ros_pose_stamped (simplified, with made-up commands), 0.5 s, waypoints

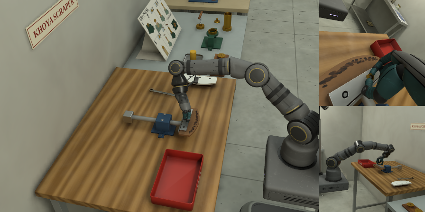R 515 -2 73, 0 1 -100, -41 91 0, 4, tips 15 27 90, 16 48 91, 5 38 52. Base. Camera 272 1031 1023, 25 -73 -63, -96 -28 -6
pose: {position: {x: 0.5153, y: -0.0016, z: 0.0730}, orientation: {x: -0.207, y: 0.978, z: 0.002, w: 0.002}}
gripper: {position: 0.0036}
thumb: {thumb_x: 0.0145, thumb_y: 0.0265, thumb_z: 0.0897}
index: {index_x: 0.0158, index_y: 0.0479, index_z: 0.0912}
middle: {middle_x: 0.0050, middle_y: 0.0377, middle_z: 0.0524}
base: {forward: 0.0000, left: 0.0000, turn_left: 0.000}

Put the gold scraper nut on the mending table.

pose: {position: {x: 0.5153, y: -0.0011, z: 0.0775}, orientation: {x: -0.206, y: 0.979, z: 0.001, w: 0.001}}
gripper: {position: 0.0000}
thumb: {thumb_x: 0.0154, thumb_y: 0.0292, thumb_z: 0.0884}
index: {index_x: 0.0164, index_y: 0.0442, index_z: 0.0894}
middle: {middle_x: 0.0050, middle_y: 0.0377, middle_z: 0.0523}
base: {forward: 0.0005, left: 0.0004, turn_left: 0.000}
